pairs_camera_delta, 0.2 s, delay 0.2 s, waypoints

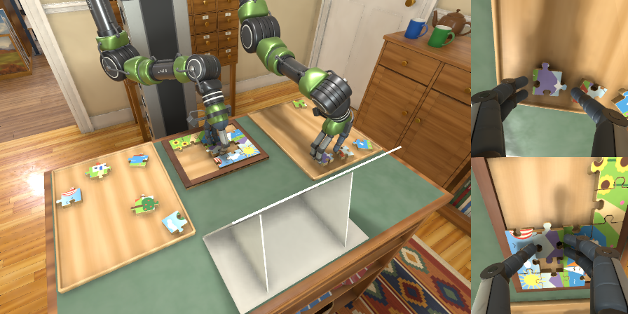R -56 -36 838, -2 73 68, -49 -60 63, 41, tips 0 -28 145, 12 30 147, -12 29 147. L 286 -14 833, -2 73 68, 83 -36 42, 67, tips 0 43 145, 12 -41 147, -12 -41 147. Base. Camera 585, 2 -74 -68

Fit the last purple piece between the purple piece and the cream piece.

R: position x=-1 y=+0 z=+1 rotation rx=+0.0 ry=+0.1 rz=+0.1 grip=-15 thumb thumb_x=+0 thumb_y=+5 thumb_z=-1 index index_x=+0 index_y=-4 index_z=-1 middle middle_x=+0 middle_y=-4 middle_z=-1 | L: position x=+0 y=+2 z=+4 rotation rx=+0.1 ry=+0.1 rz=-0.1 grip=+1 thumb thumb_x=+0 thumb_y=+0 thumb_z=+0 index index_x=+0 index_y=+0 index_z=+0 middle middle_x=+0 middle_y=+0 middle_z=+0 | base forward=+0 left=+0 turn_left=+0.0
